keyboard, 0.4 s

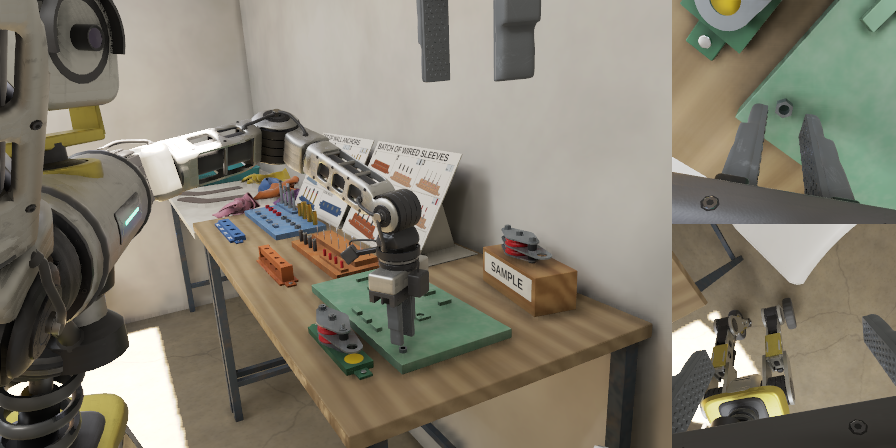R 89 -2 362, 0 100 0, 18 0 -98, 110. L 75 415 776, 0 100 0, 61 0 79, 25. Base. Camera 1308, -2 27 96, 100 9 0

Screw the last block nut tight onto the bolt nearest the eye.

L> a1 f9 q1
